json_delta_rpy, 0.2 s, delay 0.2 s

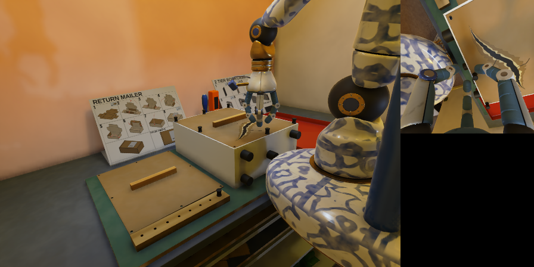R 300 34 214, 0 2 -100, 59 -81 -1, 32, tips 0 -24 147, 21 12 146, -21 12 147. Base. Camera -130 567 434, 76 -54 -35, -60 -80 -7

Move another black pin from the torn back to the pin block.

{"arm": {"position": {"x": 0.4, "y": -6.9, "z": -9.0}, "rotation": {"roll": 0.1, "pitch": -0.1, "yaw": -7.0}}}
